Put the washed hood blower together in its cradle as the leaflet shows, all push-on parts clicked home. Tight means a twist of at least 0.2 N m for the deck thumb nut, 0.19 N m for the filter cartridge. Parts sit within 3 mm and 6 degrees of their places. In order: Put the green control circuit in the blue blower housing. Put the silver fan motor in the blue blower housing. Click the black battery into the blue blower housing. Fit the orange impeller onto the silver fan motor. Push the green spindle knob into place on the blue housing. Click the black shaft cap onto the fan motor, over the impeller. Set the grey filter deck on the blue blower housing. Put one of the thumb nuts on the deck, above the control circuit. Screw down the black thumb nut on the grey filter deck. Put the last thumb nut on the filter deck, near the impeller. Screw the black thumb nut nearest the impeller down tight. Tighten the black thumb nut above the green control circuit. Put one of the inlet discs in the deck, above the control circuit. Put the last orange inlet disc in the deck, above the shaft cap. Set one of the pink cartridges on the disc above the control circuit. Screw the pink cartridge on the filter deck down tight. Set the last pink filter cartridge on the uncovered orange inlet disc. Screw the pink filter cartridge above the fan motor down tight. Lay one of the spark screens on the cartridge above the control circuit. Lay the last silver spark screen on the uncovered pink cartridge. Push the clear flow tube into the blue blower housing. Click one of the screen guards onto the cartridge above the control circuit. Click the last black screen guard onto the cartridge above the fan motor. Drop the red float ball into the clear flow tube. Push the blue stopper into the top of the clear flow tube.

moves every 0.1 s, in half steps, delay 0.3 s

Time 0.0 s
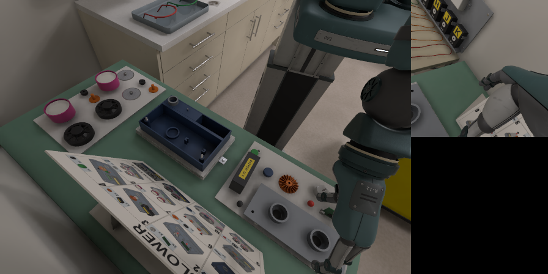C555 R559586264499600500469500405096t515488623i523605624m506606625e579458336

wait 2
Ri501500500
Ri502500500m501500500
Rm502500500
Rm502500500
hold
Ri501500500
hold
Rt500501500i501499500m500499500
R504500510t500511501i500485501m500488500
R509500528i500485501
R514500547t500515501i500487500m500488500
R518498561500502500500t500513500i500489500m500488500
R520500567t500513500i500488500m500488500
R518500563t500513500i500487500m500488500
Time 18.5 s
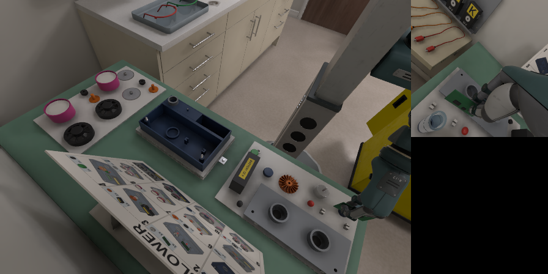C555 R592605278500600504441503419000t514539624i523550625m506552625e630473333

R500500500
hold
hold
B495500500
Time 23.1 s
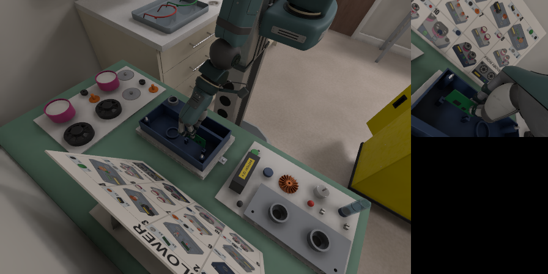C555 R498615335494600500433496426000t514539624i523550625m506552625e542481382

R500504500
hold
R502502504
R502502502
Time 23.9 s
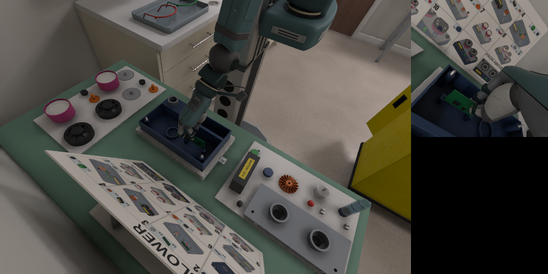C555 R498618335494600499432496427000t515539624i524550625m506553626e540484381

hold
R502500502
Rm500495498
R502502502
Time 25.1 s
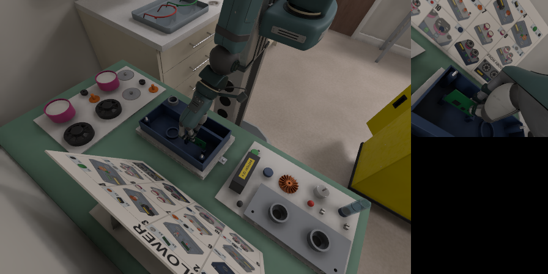C555 R498618334494600499433496426000t515539624i524550625m506553626e540484380

R500500502
R502500504
R500502502t504514495m499495497
hold
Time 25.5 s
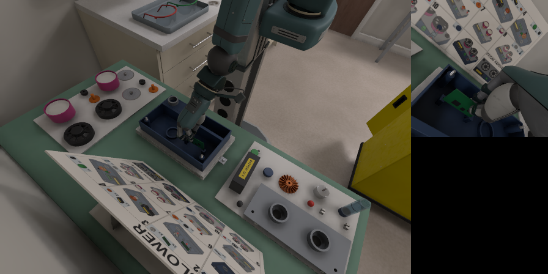C555 R497619334494600499432496427000t515539624i524550625m506553626e539485380

R498502498
hold
hold
R500500500
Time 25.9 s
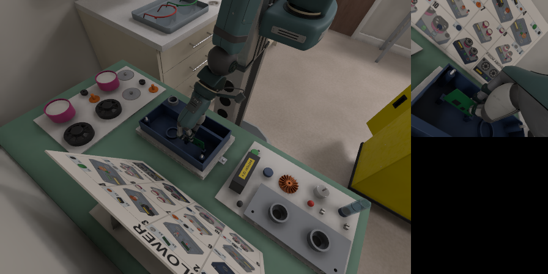C555 R497619334494600499432496427000t515539624i524550625m506553626e539485380

hold
R498502500
R496502500
hold
R496500498
R498502500
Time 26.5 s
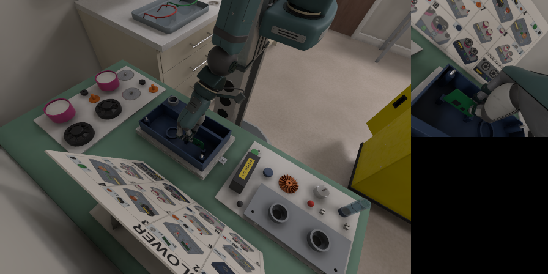C555 R497619334494600499432496427000t515539624i524550625m506553626e539485380

R502502504
hold
R498500500
hold
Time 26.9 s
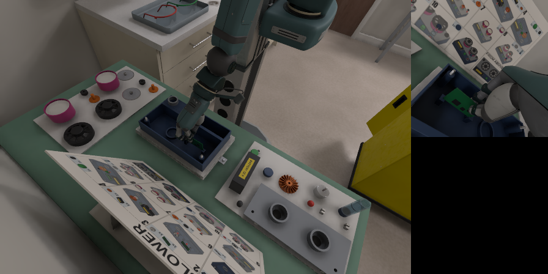C555 R497619334494600500432496427000t515539624i524550626m506553625e539485380

hold
hold
R500502502
R502506502
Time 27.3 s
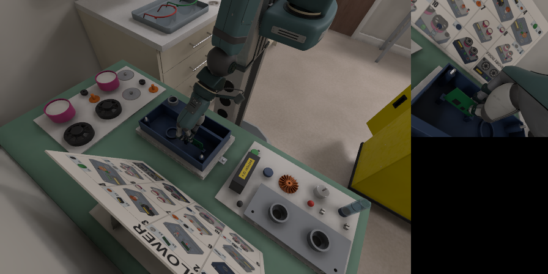C555 R497619334494600500432496427000t515539624i524550626m506553625e539485380

R504508502
R506510504
R506510504
R506508502
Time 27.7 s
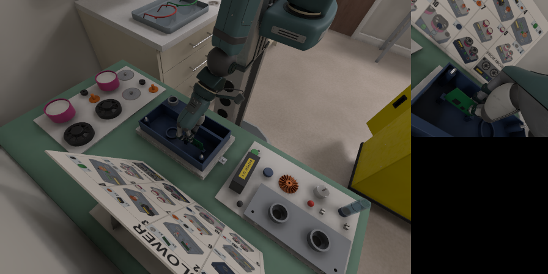C555 R497620335494600499432496427000t515539624i524550626m506553625e539486380

R504508500
R502508500
R500508502
R500508502
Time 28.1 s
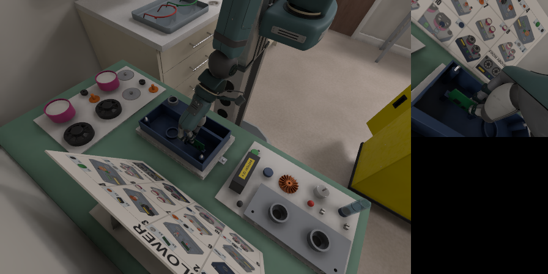C555 R498622335494600499432496427000t515539624i524550626m506553625e538487379

R500506500
R500504500
hold
hold
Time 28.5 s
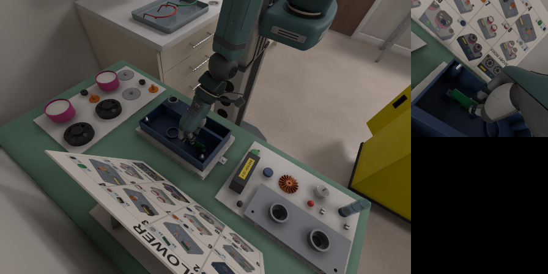C555 R498624335494600499432496427000t515539624i524550626m506553625e537489378

Rt501507498i500499500m500498499
Rt499500500i500501500m500499500
Rt500498500i500502501m500502500
Rt500496500i499504501m500504500
Rt501490500i500514500m500511500
Rt500489500i500513498m500511500
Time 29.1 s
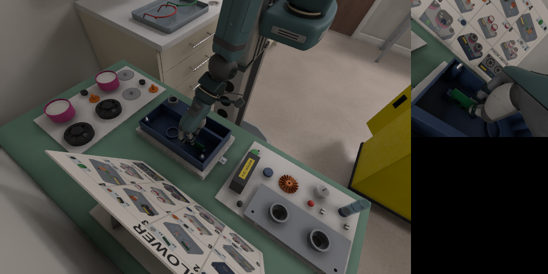C555 R498624335494600499432496427000t515539624i524551626m506553625e537489378

Rt500494500i501514499m500507500
Rt500499500i500505499
hold
Ri500498500m501499500
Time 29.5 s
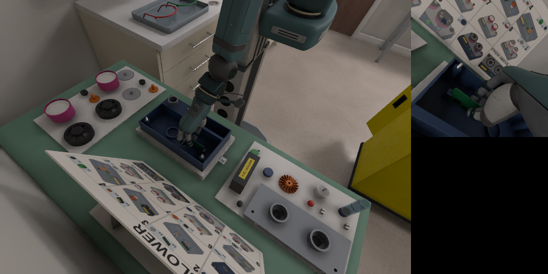C555 R498624335494600499432496427019t515529624i523561625m506564625e537489378

hold
hold
R502482500t500488500i500512500m500512500
R504464498t500487500i500513500m500514500
R518448495500496500500
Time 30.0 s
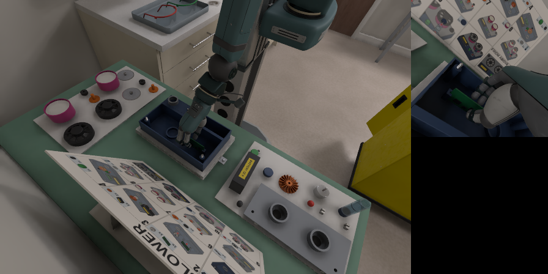C555 R498624335494600499432496427019t515529624i524564625m507564625e537489378

R536444487500492500500
R563460476500486498500
R585484465500482498500
R596496462500478498500
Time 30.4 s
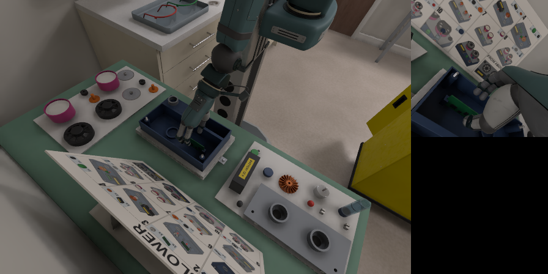C555 R502614334494600499434495425045t515517625i524577625m507577625e543480381

R600500462500478498500
R602500462500478498500
R602500460500476496500
R602500460502476498500
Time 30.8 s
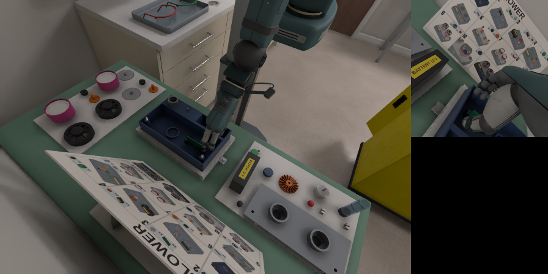C555 R518612327495600499445496417046t515517624i524577625m507578625e550477379

R604500460500476498500
R604500460500476496500
R604500460500478496500
R604500462500478498500
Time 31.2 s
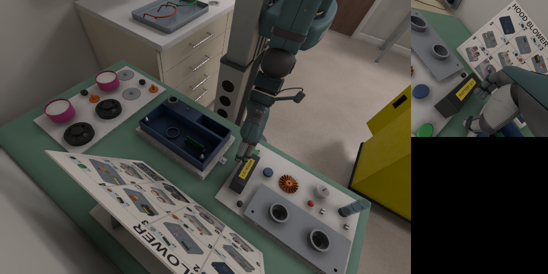C555 R539612320496600499460497408046t515517624i524577625m507578625e560476374

R604500462500476498500
R604500462502476498500
R604500460502478498500
R602500462500478498500
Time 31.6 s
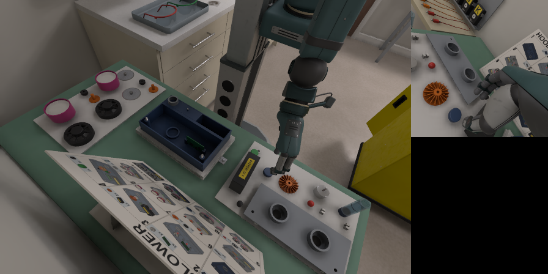C555 R561612311498600499477498403046t515517624i524577625m507578625e571476370

R599500464500480498500
R591500467500482498500
R575502473500486498500
R551512482500490498500
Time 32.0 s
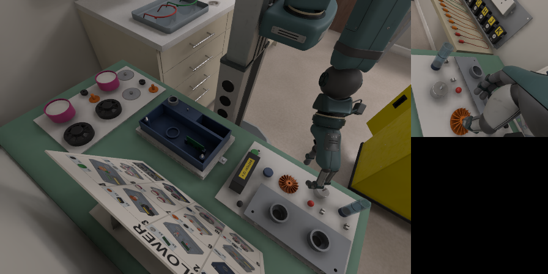C555 R582612303499600500494499400046t515517624i524577625m507578625e582478366

R528520491
R514514497
R506504498
hold
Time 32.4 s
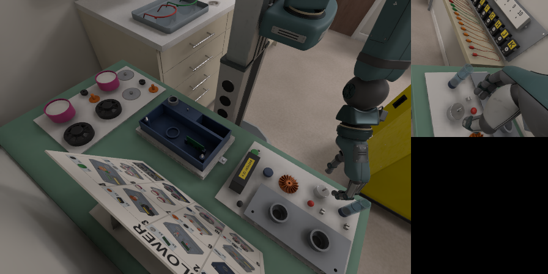C555 R595614298500600500503500400046t515517624i524577625m507578625e590481363

hold
R500516500
R498530500
R498540500
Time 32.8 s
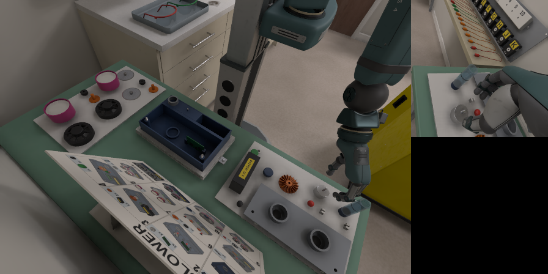C555 R596615298500600500503500400046t515517624i524577625m507578625e590482362

R498544500
R500540500
R500534500
R500524500
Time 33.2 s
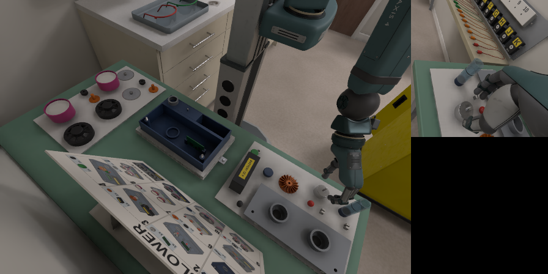C555 R596622298500600500503500400046t515517624i524577625m507578625e590486359

R500516502
R500508500
hold
hold
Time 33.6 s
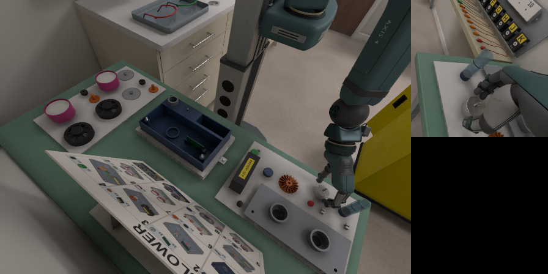C555 R596629298500600500503500400046t515517624i524577625m507578625e590492355

hold
Rt500507500i500495500m500495500
hold
Ri500495500m500495500
Rt500505500i500495500m500495500
Rt500504500i500495500m500495500
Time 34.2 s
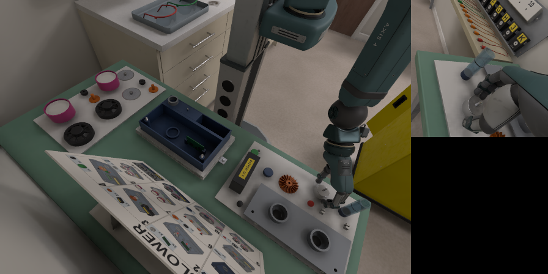C555 R596629298500600500503500400041t515519625i524575625m507576625e590493355

Rt500504500i500495500m500495500
Rt500502499i500499499m500499499
Rt500508498i499497499m500498499
Rt501513497i499495499m499496498
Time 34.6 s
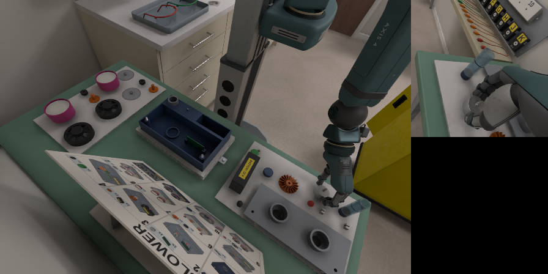C555 R596629298500600500503500400031t515524625i524569626m507570626e590493355

Rt501514497m499494498
Ri499493499
Rm500493498
hold
hold
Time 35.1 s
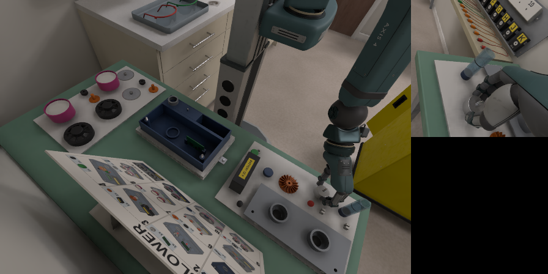C555 R596629298500600500503500400029t515526624i524570626m506570625e590493355

hold
R500482500
R498462502
R490438506
R476424509500504500500
R449428516500512500500
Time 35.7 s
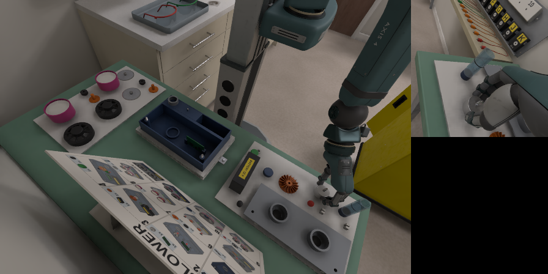C555 R596626298500600500503500400029t515525624i524569626m506570625e590490357

R425444527500518500500
R407468533502520500500
R399488536502522500500
R397498536500524500500
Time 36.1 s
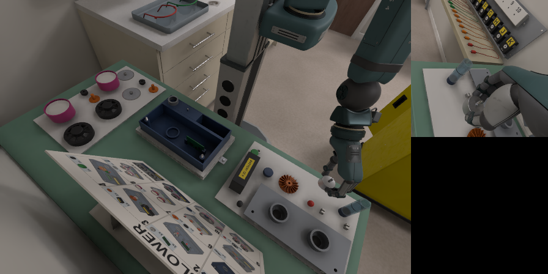C555 R590613300500600499499499400029t515525624i524569626m506570625e587480364

R395500538500526500500
R393500538500526500500
R391500538500526500500
R391500538500526502500
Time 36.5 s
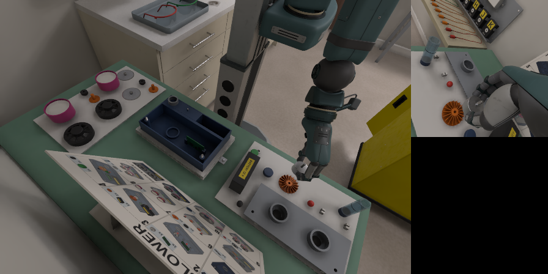C555 R567609308500600500480500402029t515525624i524569626m506570625e575475370

R391500538500526502500
R392500540500526500500
R392500540502526500500
R390500540502526500500
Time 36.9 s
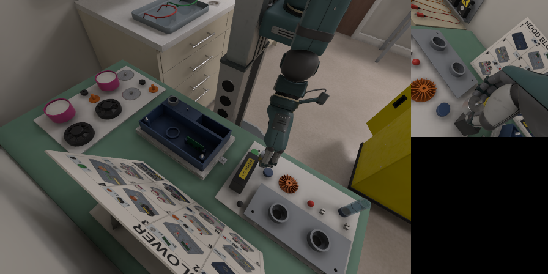C555 R548609315500600499463500407029t515525624i524569626m506570625e566474373

R390500540500524502500
R392500540500524502500
R396500538500524500500
R405500536500520500500
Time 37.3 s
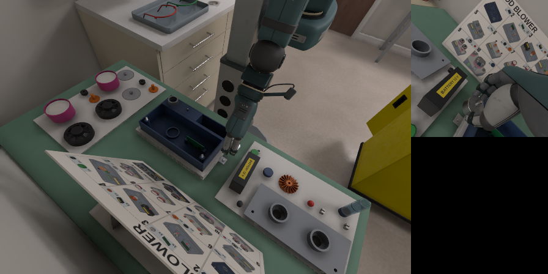C555 R523609324501600500444500417029t515525624i524569626m506570625e553475379

R421502531500516502500t500513497
R445510522500510502500
R469518513500506500500
R486514507
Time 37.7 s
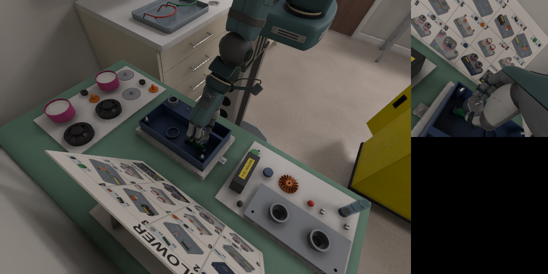C555 R505609331501600500432501427029t515525624i524569626m506570625e546477383

hold
R498500502500500502500
hold
R500500500
